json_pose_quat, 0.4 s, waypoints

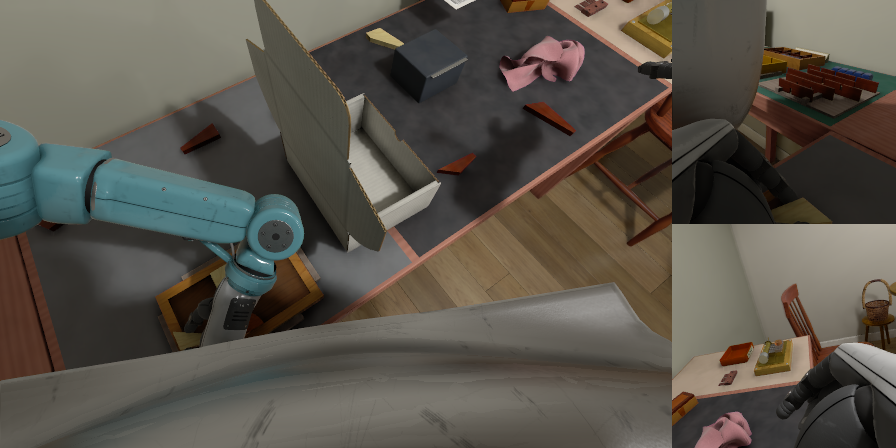R 439 -520 222, 81 14 -57, 17 -98 0, 24, tips 15 20 124, 15 74 126, 7 44 75. L 196 191 44, 0 71 -71, 100 -2 -1, 9, tips 16 -28 124, 15 -61 126, 6 -44 68. Base. Head -9 66. Camera 128 -9 537, 41 -6 -91, -15 -99 0
{"right": {"position": [0.439, -0.520, 0.222], "rotation": [0.040, -0.883, -0.077, -0.460], "gripper": 0.024, "thumb": [0.015, 0.020, 0.124], "index": [0.015, 0.074, 0.126], "middle": [0.007, 0.044, 0.075]}, "left": {"position": [0.196, 0.191, 0.044], "rotation": [0.272, -0.660, -0.646, -0.268], "gripper": 0.009, "thumb": [0.016, -0.028, 0.124], "index": [0.015, -0.061, 0.126], "middle": [0.006, -0.044, 0.068]}, "base": [0.000, 0.000, 0.000], "head": [-0.153, 1.148]}

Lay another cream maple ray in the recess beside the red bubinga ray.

{"right": {"rotation": [0.040, -0.881, -0.079, -0.464]}, "left": {"position": [0.197, 0.187, 0.037], "rotation": [0.336, -0.671, -0.621, -0.225], "gripper": 0.000, "thumb": [0.016, -0.032, 0.123], "index": [0.016, -0.056, 0.125], "middle": [0.006, -0.044, 0.067]}, "head": [-0.166, 1.139]}
